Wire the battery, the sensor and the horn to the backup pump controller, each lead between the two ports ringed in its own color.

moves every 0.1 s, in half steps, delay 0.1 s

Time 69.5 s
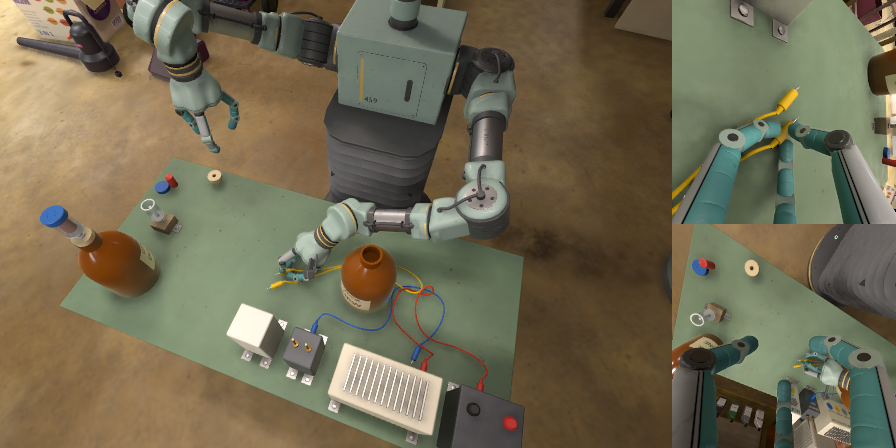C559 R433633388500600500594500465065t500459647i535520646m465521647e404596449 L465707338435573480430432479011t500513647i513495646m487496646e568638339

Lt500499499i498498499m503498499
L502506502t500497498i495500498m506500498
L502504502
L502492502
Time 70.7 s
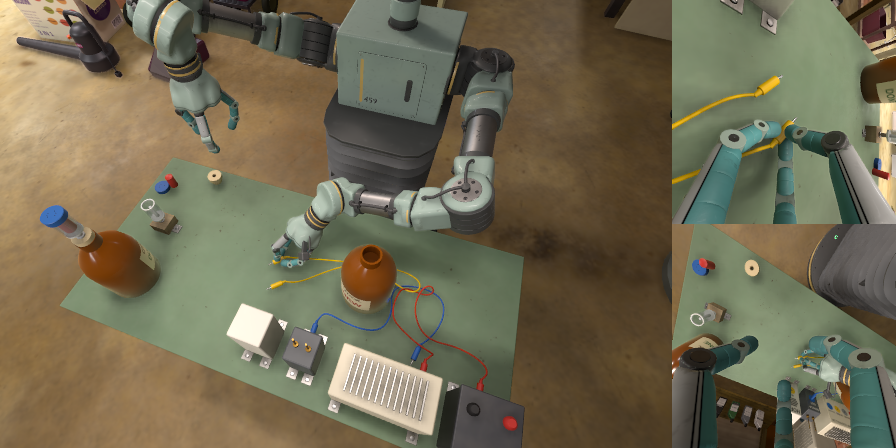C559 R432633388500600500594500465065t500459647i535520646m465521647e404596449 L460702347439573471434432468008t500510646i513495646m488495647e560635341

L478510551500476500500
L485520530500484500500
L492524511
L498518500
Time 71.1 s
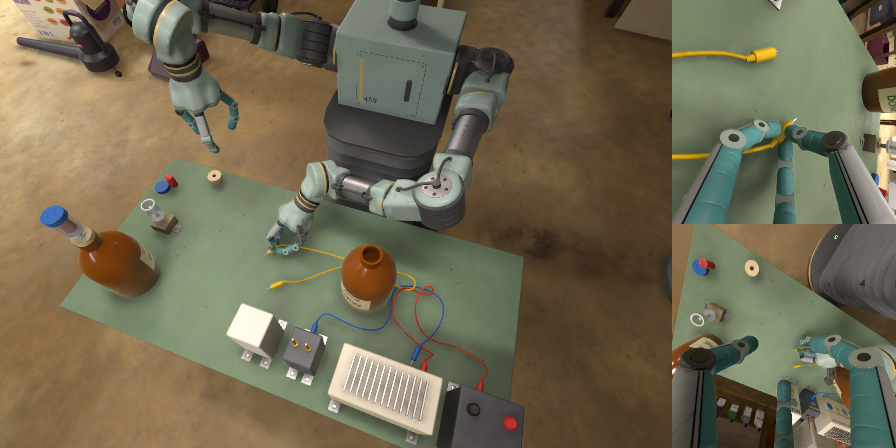C559 R432633388500600500594500465065t500459647i535520646m465521647e404596449 L456704354443573462439432459008t500510646i513495646m488495647e549639346

hold
hold
hold
R493506491490494498500t500504500i497498500m503498500 Lm505501498
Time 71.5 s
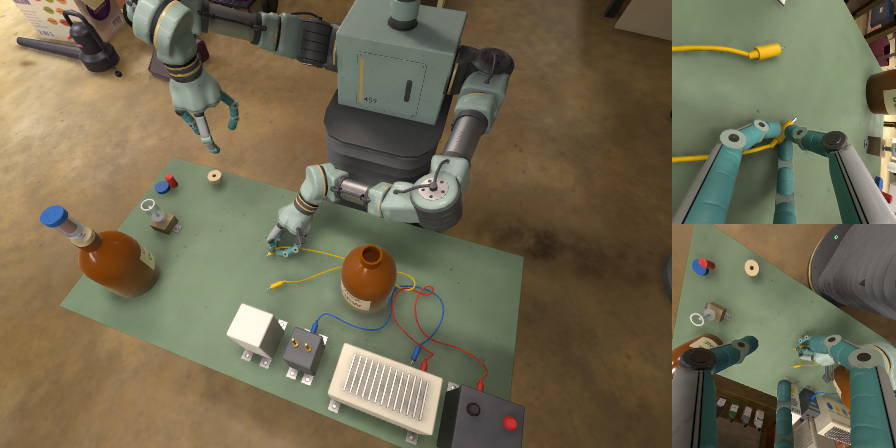C559 R433633388500600500594500465065t500459647i535520646m465521647e404596449 L456706354444573462440432459008t500510646i513495646m488495647e548641346

R485514477481486495500t500512500i490494500m510494500 Lt500507501i502497500m498497499
R476526462471476491500t500512500m510494500 Lt500521502i514490501m486490501
R469532451465472491500t500512500i490495500m510494500 L502496502t500528501i521486500m478485500
R466538444459470492500t500512500i490495500m510494500 L502494502t500524500i521486500m479487500
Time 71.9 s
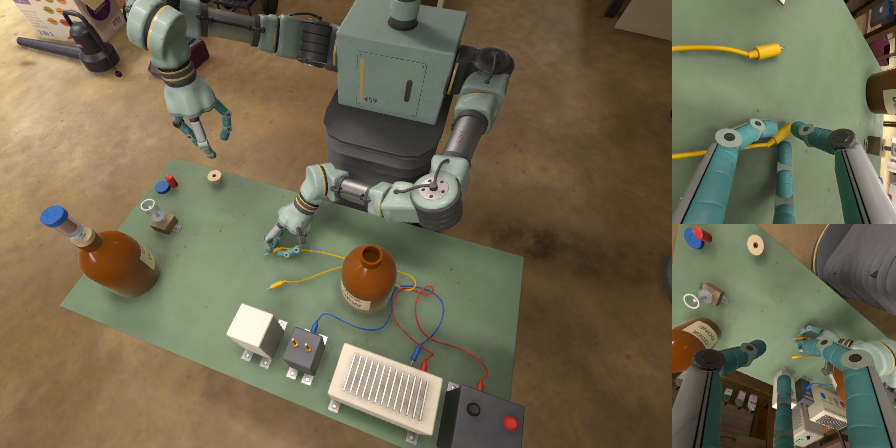C559 R428637381506599485597491478042t500471647i526515646m474515647e401603452 L455706354443573462440432459034t500528647i521489646m479489646e548640346

R467540440455470491500t500503499i496498499m504497499 L504496503t500513499i519487500m481488500
R469540439455470491500t500513495i483490493m517490492 L511492506i515489500m485489500
R471540437453470491500t500503500i497498500m504498500 L519482511i513490500m488490500
R473542437453472491500 L528464516i509491500
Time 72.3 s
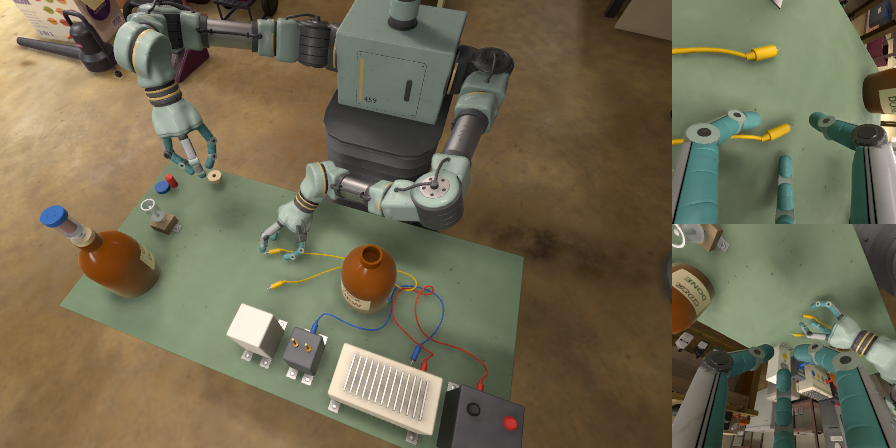C559 R422645369517590460598482501015t500483644i513508643m487507643e397615457 L457704355443573462440432459070t500541646i539479646m461479646e549639346

R475544438453472491500t500503499i496498499m504498499 L534442517500500498500m495495500
R479544440451474492500t500516492i481489488m519489488 L536422505503500492500i496502501m503502501
R484546443448476494500t500498501i502501501m498501501 L536412489506500485500i493505501m506504501
R488548448448480496500 L538406477507500481500
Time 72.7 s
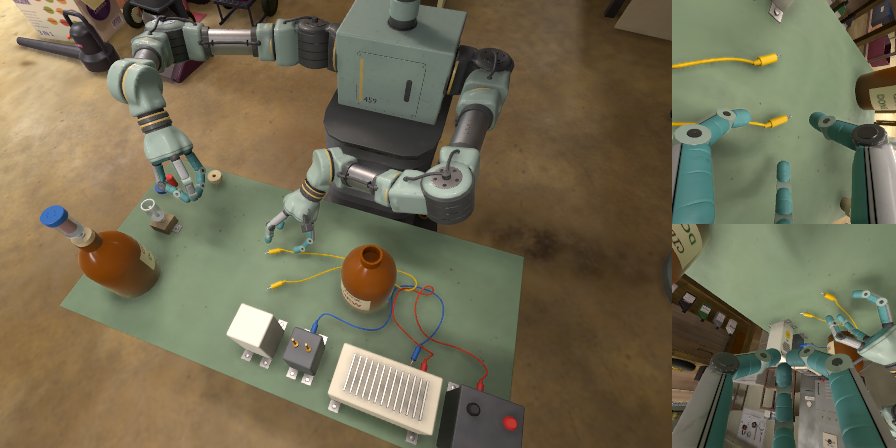C559 R418653357530573439595481523001t500490642i507504640m493503641e395627461 L463692356447576463437435458073t500541646i540476646m460477646e552627344

R492550448448484496500 L538406476509500481500m504503500
R497550451446488498500 L540408476509500481500
R505550454443492499500 L542410476509500483500i499501500
R514550460445498504500 L544410476509500483500
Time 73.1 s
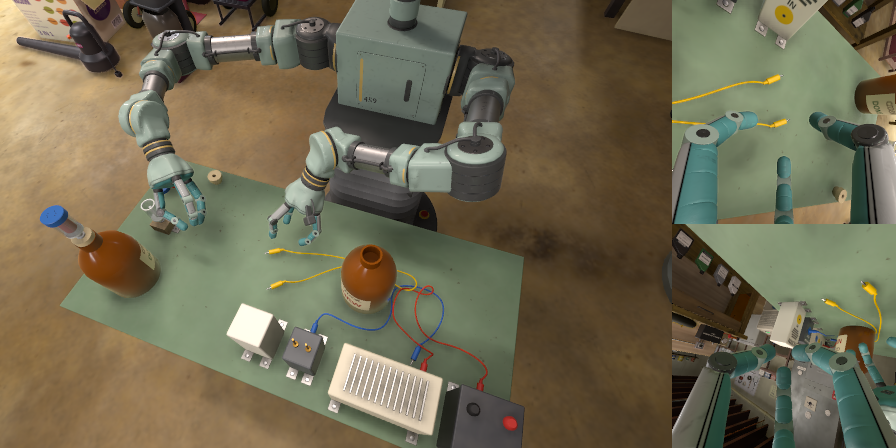C559 R417661348537553423592488536023t500480647i517510646m484509646e395634463 L469678352455583467430444455067t500541646i536479646m464479646e557613345

R522548463444506508500 L546410477509500483500
R530544466448512510500 L546412475509500483500
R535540471451516513500 L548414475509502483500
R540532476459516514500 L553418472511502483500
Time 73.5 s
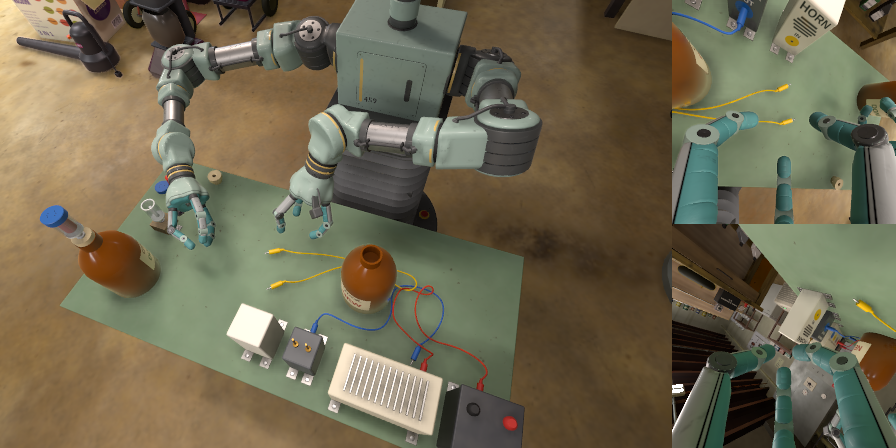C559 R421670341532526409594505534023t500480647i517510646m483510646e395645465 L477662347464589471425454452066t500541646i536479647m464479646e565599346

R543524480467518515500e504506464 L557420468511502483500
R543512482477518519500e501486456 L564426465511502483500
R543510486487520520500e502480450 L568432464511504483500
R542510488497520520500 L573446461513504482500
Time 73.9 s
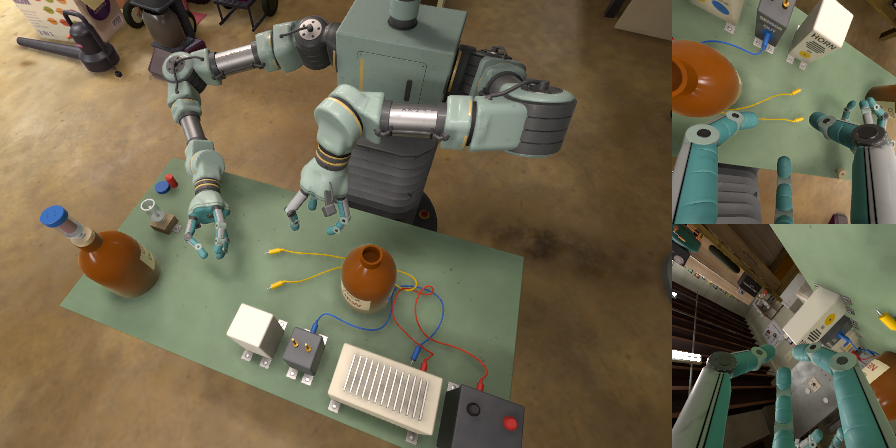C559 R428675337520511403595520522023t500480647i517510646m483510646e396647460 L488648341473594478420465451066t500541646i536479647m464479646e573591348

R542512488507522521500 L577456457513504482500
R543514486515524523500 L582472454515502484500
R545514487521524523500 L582484454515502484500
R546514489527522524500 L578496455512502486500
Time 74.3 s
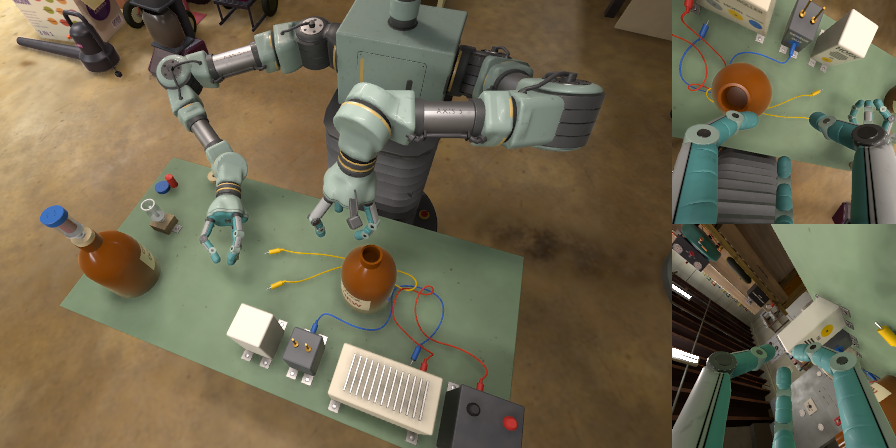C559 R436678334503518402594534509023t500480647i517510646m483510646e397641446 L504641332484598488416480450066t500541646i536479647m464479646e583589348

R546512489531522523500 L569502462510504487500
R546510489535522524500 L553504472508502489500
R546508489538522526500 L540504480507502493500
R544508491540520526500e552446389 L524502490e505510495
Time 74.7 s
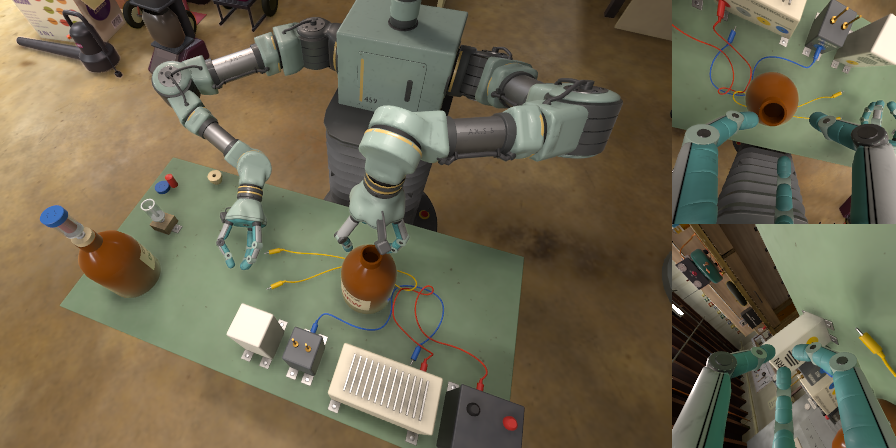C559 R443681332486537408588546505023t500480647i517510646m483510646e402635429 L514642326491599494414489451066t500541646i536479647m464479646e587591347

R544508491542520527500 L513500496502500498500e500502498
R544510493545520525500
R543512495547518525500
R543518498547518525500
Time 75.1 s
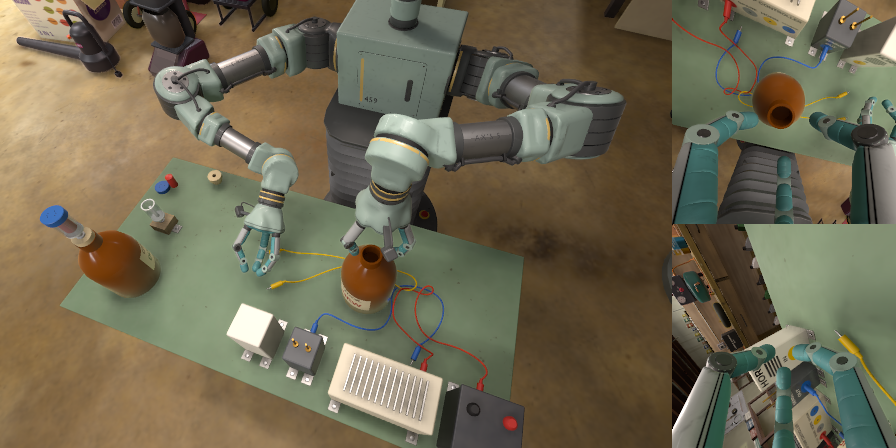C559 R451684330468557424581558510023t500480647i517510646m483510646e414624410 L515642325491600496414490451066t500541646i536479647m464479646e588590347

R543524498547518525500
R544534501547518523500
R544544503547518523500
R542552506545518521500
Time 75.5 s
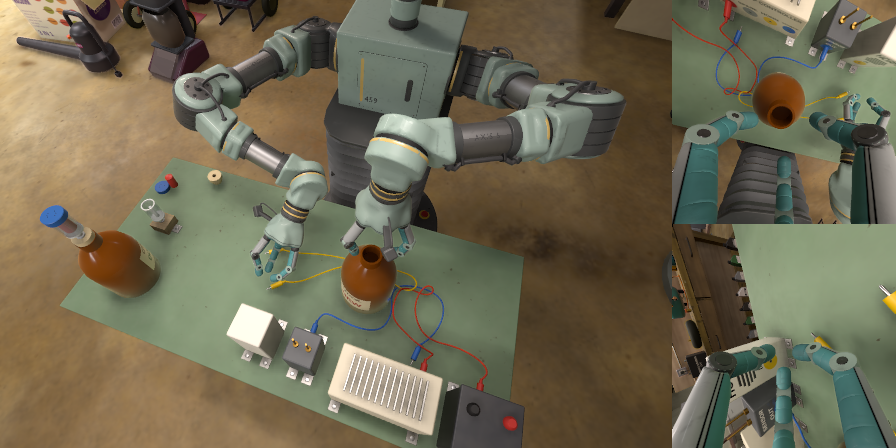C559 R457689330453568444573565519023t500480647i517510646m483510646e428619397 L515642325491600495414490451066t500541646i536479647m464479646e588590347

R538552506539516520500
R529544507532512515500
R523532508524508512500
R513518506515506506500
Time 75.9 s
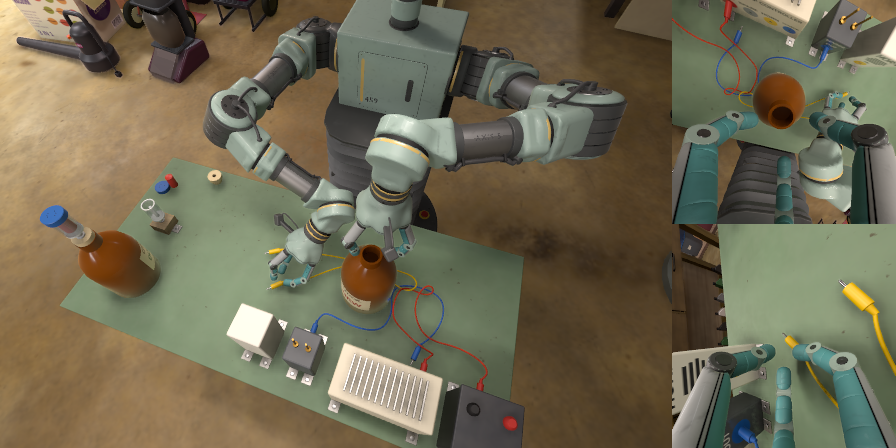C559 R463699331440573466567568528023t500480647i517510646m483510646e446620385 L516642325491600495414490451066t500541646i536479647m464479646e588590347

R508508503
R502502502502502500500
R500500502
hold
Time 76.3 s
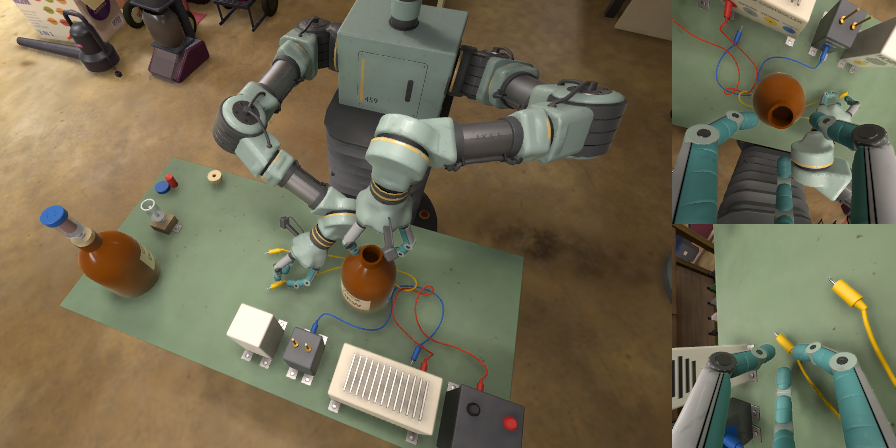C559 R464701332438573471566568530023t500480647i517510646m483510646e450621383 L516642325491600495414490451066t500541646i536479647m464479646e588590347

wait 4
R499498504 L497498504
hold
R497498504
hold
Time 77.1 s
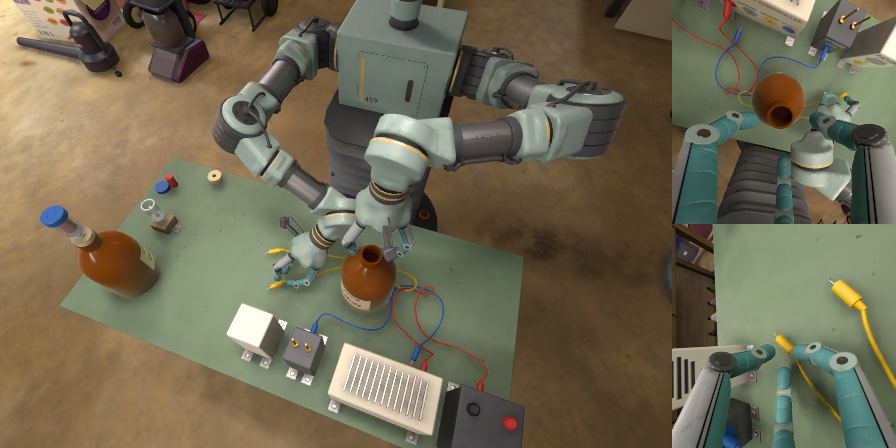C559 R464701332438573471567568530023t500480647i517510646m483510646e450621383 L515642325491600495414490451066t500541646i536479647m464479646e588590347

hold
hold
R486502496
R473510490
R470520487
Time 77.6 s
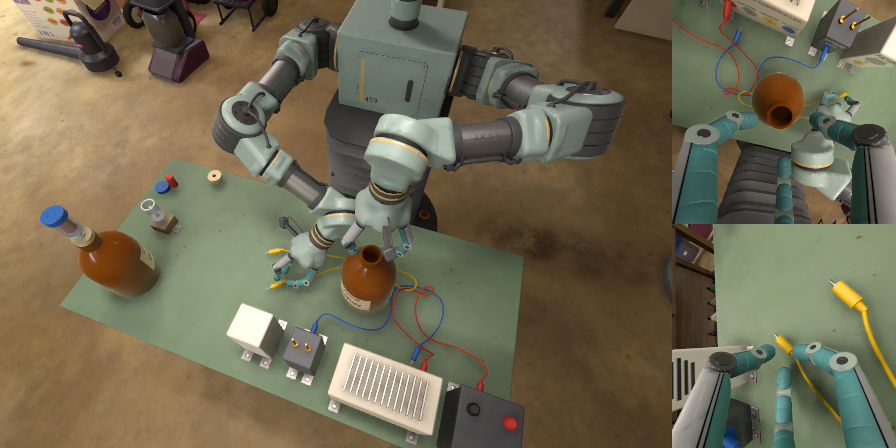C559 R463701331438573471566568530023t500480647i517510646m483510646e449623383 L515642325491600495414490451066t500541646i536479647m464479646e588590347

R477524492
R488522496
R496518501500500500500t500504500i497499500m503498500
R502510502t500505500i497498500m504498500
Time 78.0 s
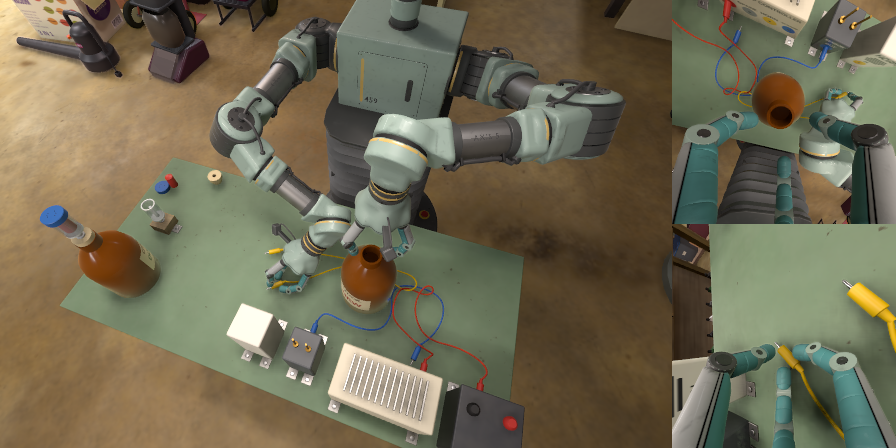C559 R459706330438573471567568530023t500480647i517510646m483510646e447626383 L515642325491600495414490451066t500541646i536479647m464479646e588590347

R501508504t500505500i497499501
R502508502t500505500i497500501m504500501
Rt500505500i496501501m504500501
Rt500505500i500503501m504500501
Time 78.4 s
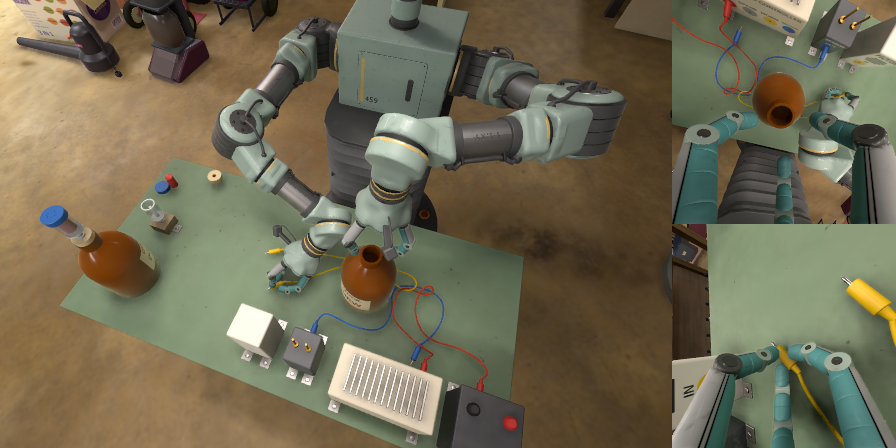C559 R459707330438573471566568530013t500486647i514505646m487505646e448627383 L515642325491600495414490451066t500541646i536479647m464479646e588590347

Rt500501499i498503500m502502500
Rt500503498i495501498m504501498
R497504504m503501498
R497492504
R497480504i496502499
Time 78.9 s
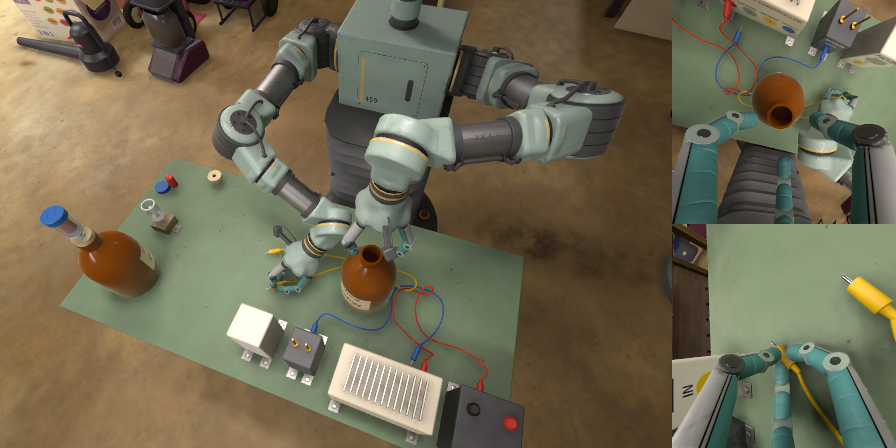C559 R459707329438573471566568530009t500488646i513504645m488504646e448627383 L515642325491600495414490451066t500541646i536479647m464479646e588590347

R498464502t500502499i496500499
R500456502i496500499
R502464502
hold
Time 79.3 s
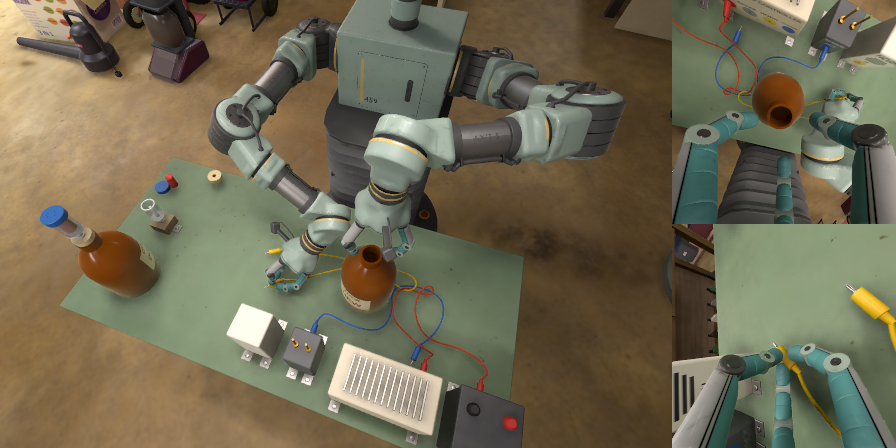C559 R459701329438573471567568530009t500490646i513506646m488505646e447622384 L515642325491600495414490451066t500541646i536479647m464479646e588590347

L500498502
hold
hold
R500496510500490502500
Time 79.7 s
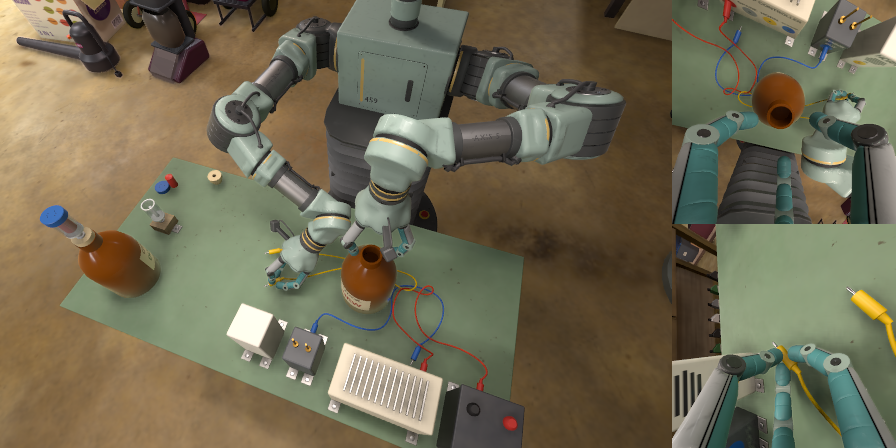C559 R459700329438573471567568530009t500490646i513506646m488505646e447622384 L515642325491600495414490451066t500541646i536479647m464479646e588590347

R502494516500478502500 L499500504
R501494522500466502500 L500512502t500495499i494504499m506504499
R500494524498462502500 L500526502t500498500i498501500m502501500
R502496527498460502500 L500542500t500494499i492505498m508504498
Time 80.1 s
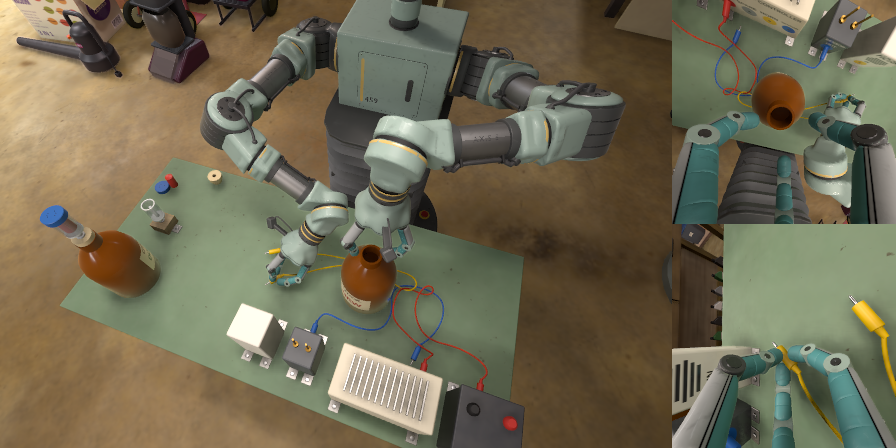C559 R459700332442573462561569540009t500490646i513506646m488505646e443622386 L515644325491600495414490451061t500539646i533481646m467481646e588591347

R502496527498460502500 L500550500t500501501i501499501m499499501
R502496525500458500500 L502552500
R502496525500458500500 L502550502
R502494525498460502500 L501542504t500501500i502499500
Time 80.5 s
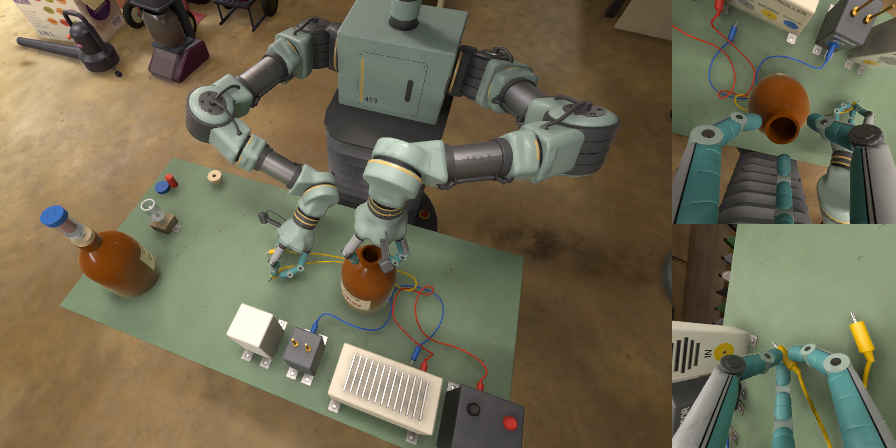C559 R460700335454572448548570553009t500490645i513506646m488505646e434622392 L515653325491600495414490451060t500538647i533481647m467481647e589596344

R502494525498464502500 L499532504t500495500i496503500m504503500
R501494520498468502500 L500518502i495503500m505503500
R502496516500474500500 Lt500495500
R500498510500484500500 Lt500494500i495503500m505503500
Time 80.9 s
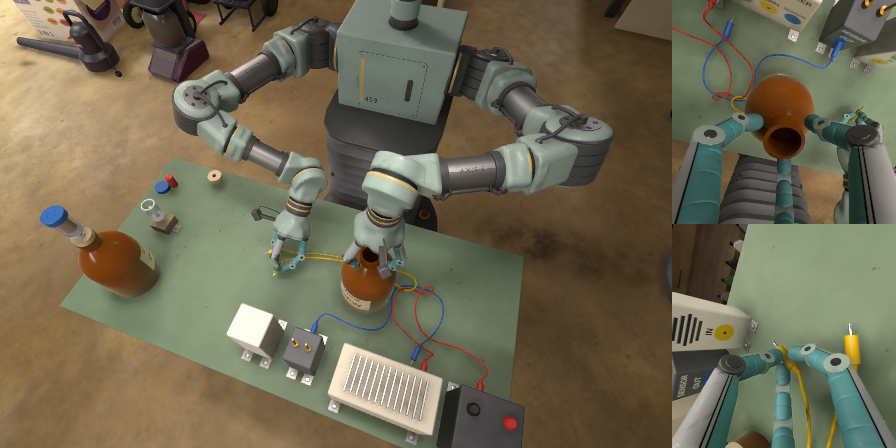C559 R461699339467571438533571563009t500490645i513506646m488505646e423624400 L515659325491600495414490451051t500534647i529483647m471483647e589601342

Lt500494500i495503500m505503500
Lt500494500i495503500m505503500
Lt500494500i495503500m505503500
Lt500497500i499500500m501500500
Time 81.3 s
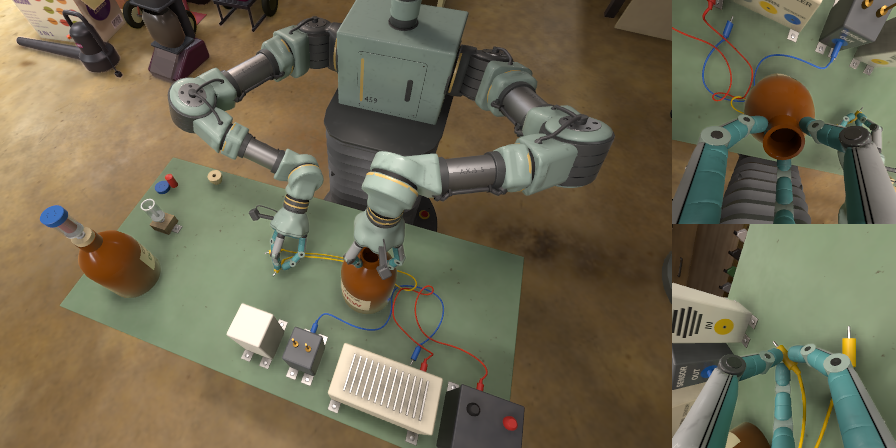C559 R461699340469571437531571564009t500490645i513506646m488505646e422625401 L515659325491600495414490451041t500528647i525486647m475486647e589601342

Lt500488495i484509493m516509493
Lt500476488i470517482m530517482
Lt500468481i461523470m539523470
Lt500469482i462522472m538522472
L501492504
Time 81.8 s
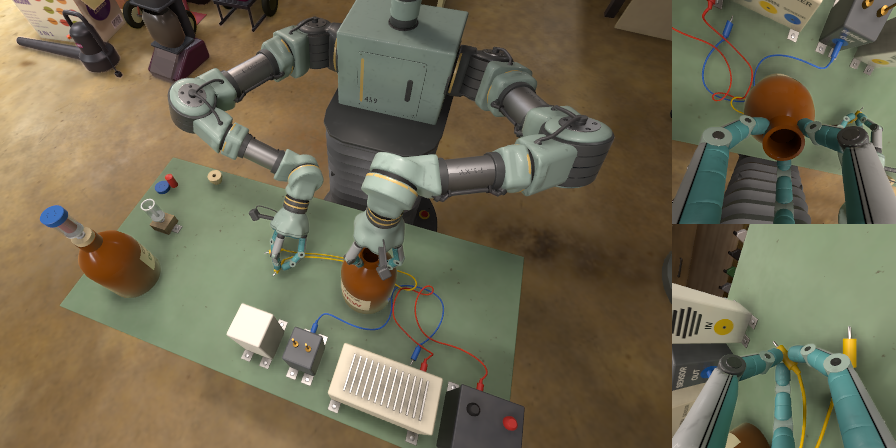C559 R460699340469571437531570564009t500490645i513506646m488505646e422625401 L515659325492600495414490451036t500525646i523486646m477487646e589601342

L501486504
L499478504
L488470502
L471466504
L453472505
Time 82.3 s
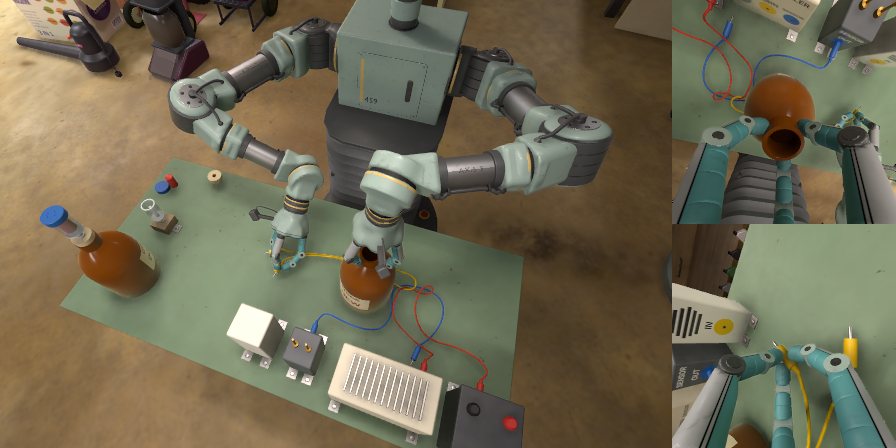C559 R461699339469571437531570564009t500490645i513506646m488505646e422624401 L514657325492600496414491451036t500525646i523486646m477486646e588600343

L440474507
L438482507e432496508
L443490505e438504507
L459502504e453508505
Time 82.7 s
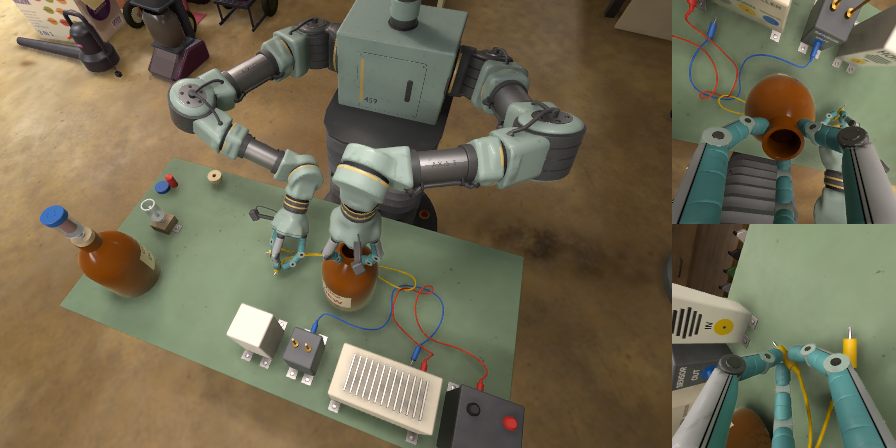C559 R460699340469571437531570564009t500490645i513506646m488505646e422624401 L503655325492600496413491451036t500525646i523486646m477486646e578598344

L473508504e465514501
L488510502e482512499
L495508503e488512496
Le494508497
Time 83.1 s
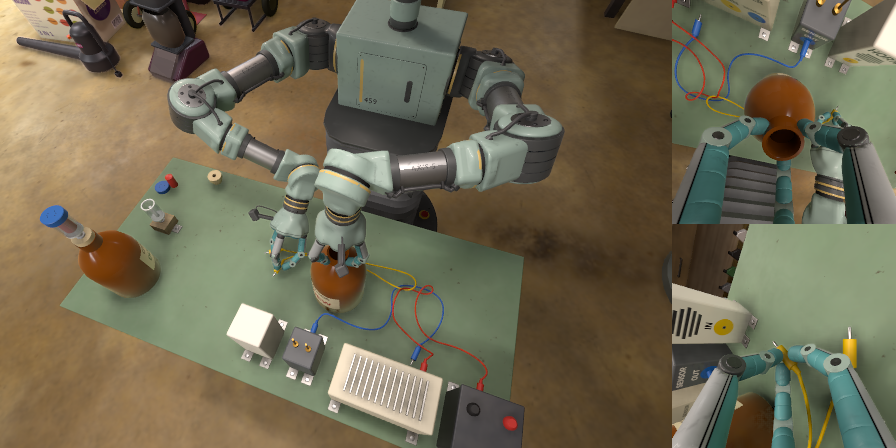C559 R460699340469571437531570564009t500490645i513506646m488505646e422625402 L498658326492600495414490451036t500525646i523486646m477486646e572600344

hold
hold
hold
hold
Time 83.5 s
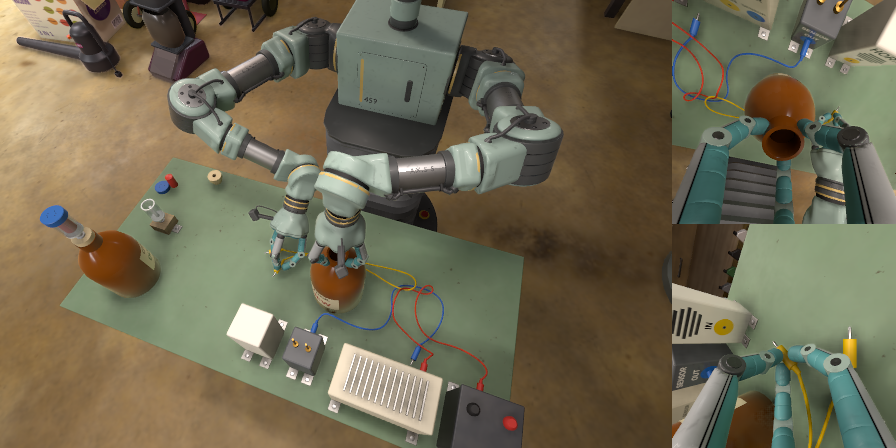C559 R460699340469571437531570564009t500490645i513506646m488505646e422624401 L498659326492600495414490451036t500525646i523486646m477486646e572601344

hold
L504490503
hold
L506490503
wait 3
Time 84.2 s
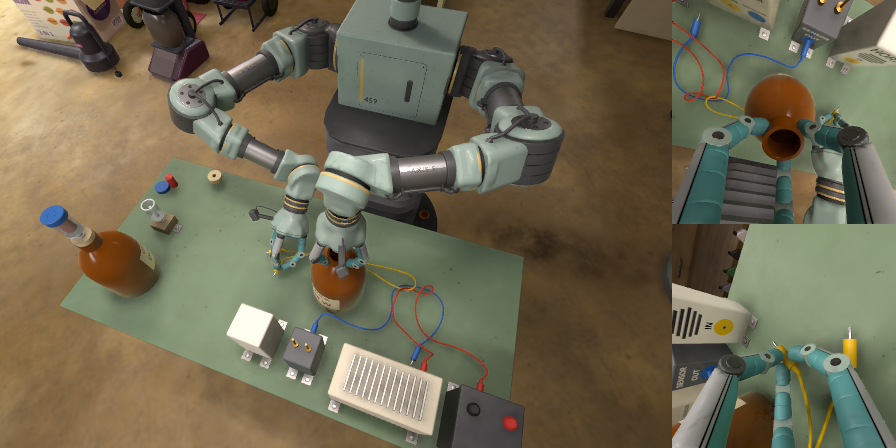C559 R460699340469571437531570564009t500490645i513506646m488505646e422624401 L498659326491600495414490451036t500525646i523486646m477486646e572601344

L502496502t500477488i470518481m531517481
Lt500492497i489507496m512506496
Lt500501500i501500500m499500500
Lt500502500i501499500m498499500
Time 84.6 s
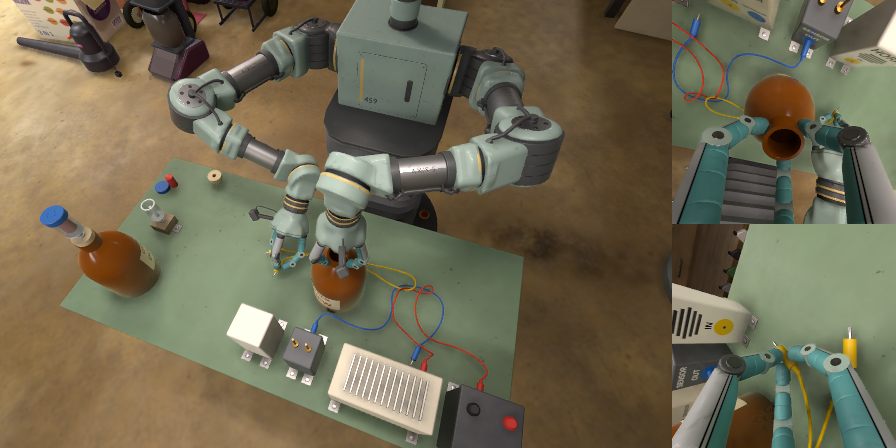C559 R460699340469571437531571564009t500490645i513506646m488505646e422624401 L498659326491600495414490451038t500526646i524486647m476486647e572601344

Lt500502500i502498500m497499500
Lt500503499i502498499m497498499
Lt500510500i507496500m493496500
Lt500510500
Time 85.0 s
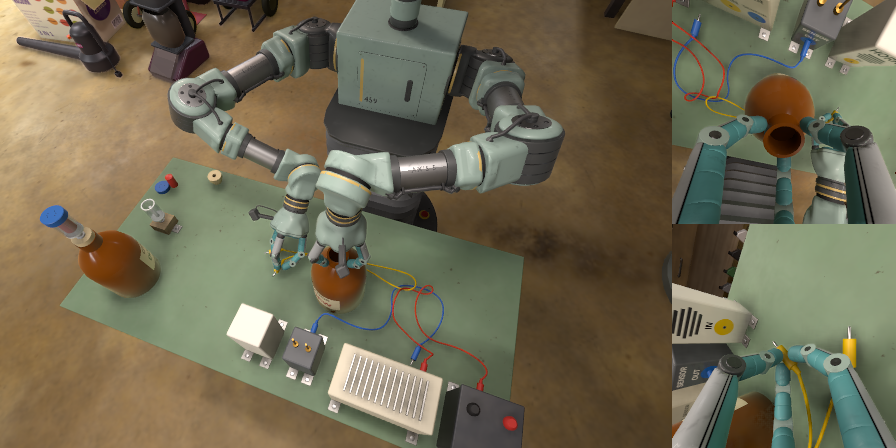C559 R460699340469571437531571564009t500490645i513506646m488505646e422624401 L498658326491600495414490451044t500529646i526484647m474485646e572601344

L502500502t500506500
Lt500502500
hold
hold
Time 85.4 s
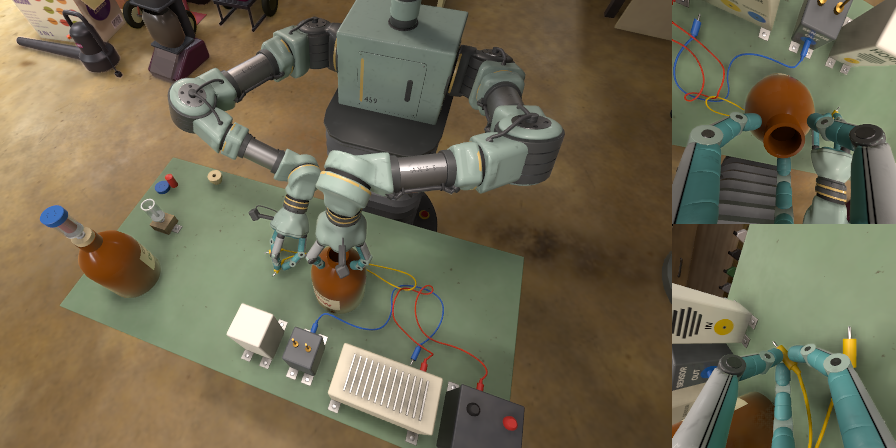C559 R460699340469571437531571564009t500490645i513506646m488505646e422625401 L498658326491600495414490451059t500538646i532481647m468481647e572601344

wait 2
L502492502
L499468504
L502442502
L524430488495496503500
L554438468491490507500t500497500i496502500m503502500e552470506
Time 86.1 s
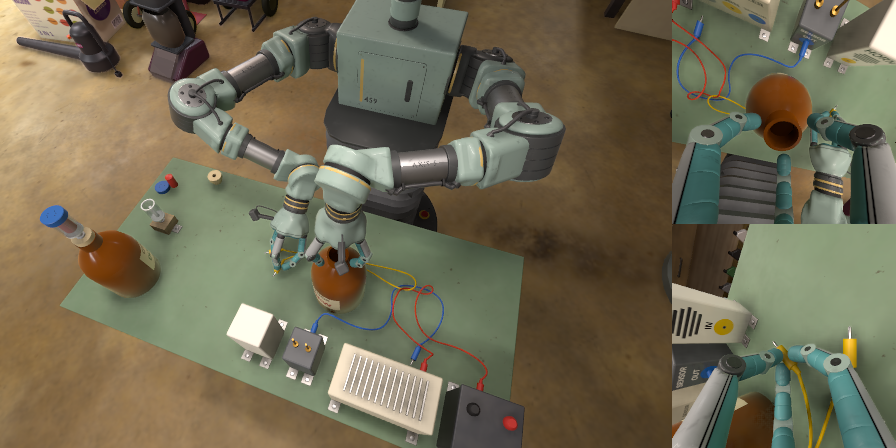C559 R460699340469571437531571564009t500490645i513506646m488505646e422625401 L498654326491600495414490451059t500538646i533481647m468481647e572598345

L581462446486484512500t500489500i490506500m510506500e586490495
L595488434483480518500t500489500i490506500m510506500e607510490
L596522428483478520500t500489500i489506500m510506500
L588546429481476521500t500497500i498501499m501501499
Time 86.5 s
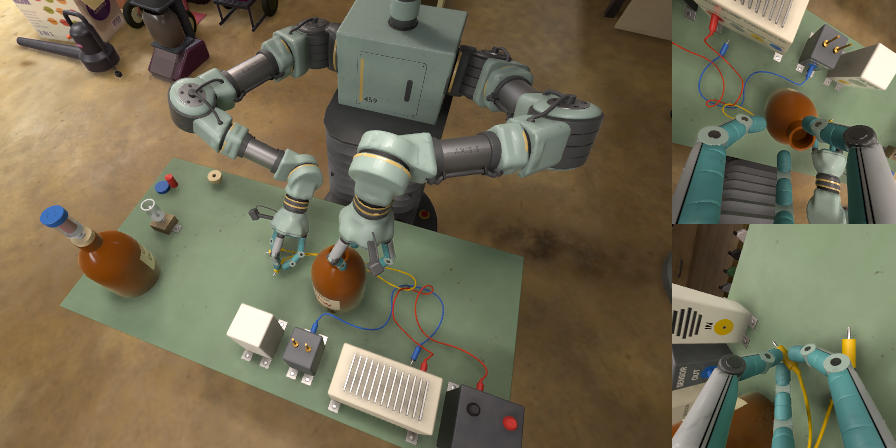C559 R460699340469571437531571564009t500490645i513506646m488505646e422625402 L512647315484598485420478444040t500528646i524486647m476486647e591597344

L571568432481474519500t500492497i488507495m511507495
L559582434479474519500t500498500i497502500m503502500
L548594441479476519500t500497501
L543602446481478519500t500499502i501500502m500500502
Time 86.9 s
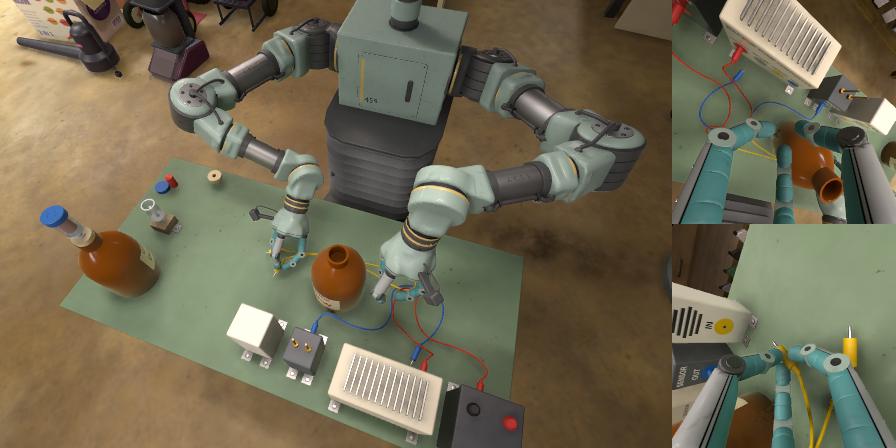C559 R461699340469571437531571564009t500490645i513506646m488505646e422625402 L523657303476593472432464436024t500522645i516490644m483491644e604606342

L540606451481478519500t500497499i495503498m504502498
L540606453481476519500t500485493i480511489m519511490e546580501
L539608459481478519500t500495498i494503498m505503498e540580504
L535606467481480517500t500491497i491505495m510505495e534582505
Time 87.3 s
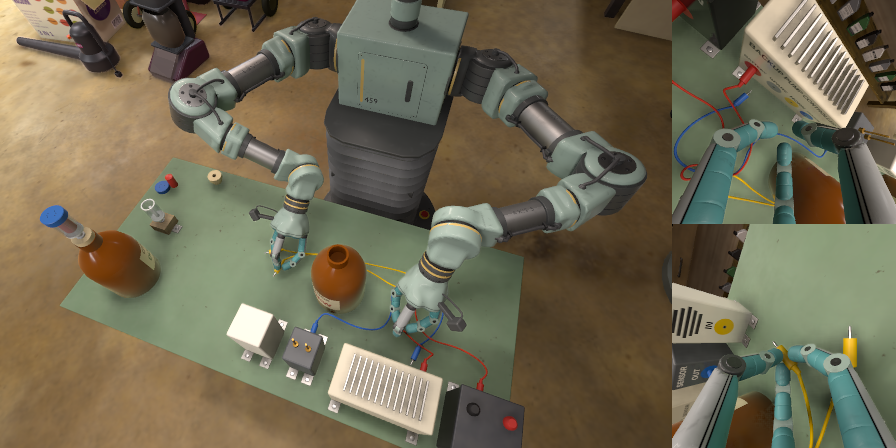C559 R461699340469571437531571564009t500490645i513506646m488505646e422625402 L531677293471586458447448432013t500517644i511493643m488493643e614622342

L530604474486484512500t500508505i511494506m490494506
L527594482489488508500t500507504
L529572484
L530548488
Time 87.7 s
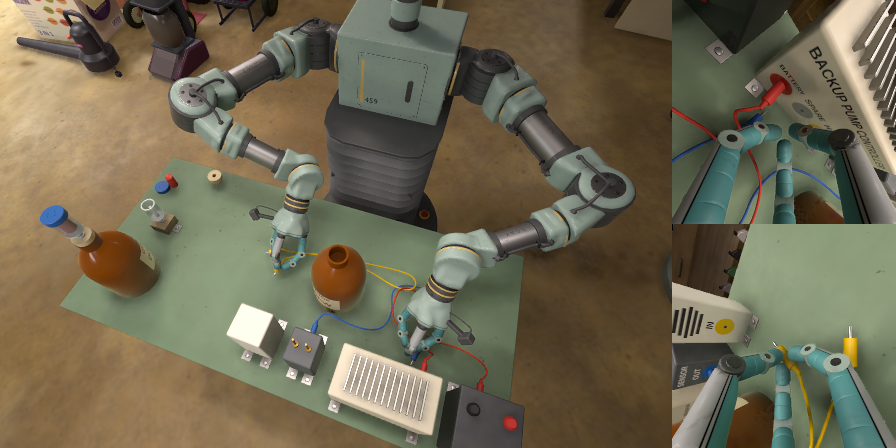C559 R461699340469571437531571564009t500490645i513506646m488505646e422625402 L537698286469578446460438433018t500518646i514492646m485492646e621638343

L525530494t500501500m499499500
L519528505
L519520523i502497501
L526510538
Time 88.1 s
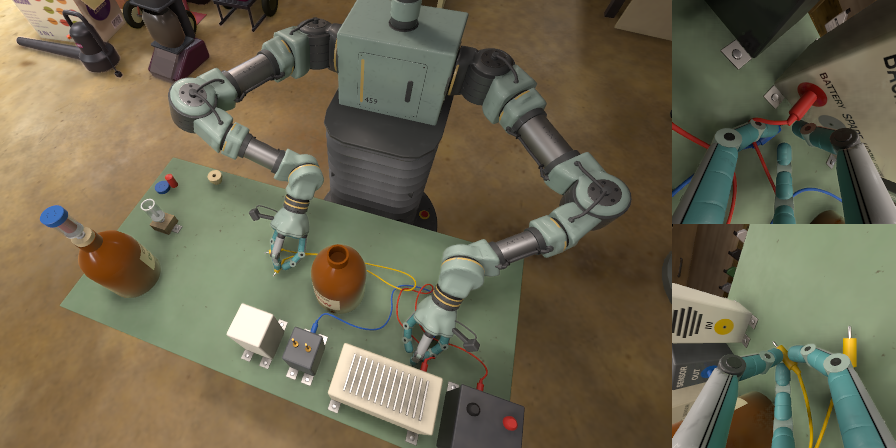C559 R461699340469571437531571564009t500490645i513506646m488505646e422625402 L541704285469578445461437433021t500520647i515494646m483490647e623641344

L537504548i504493502
L539500549i504492502
L527496536495498505500i503492502
L511494520489500508500i503491502
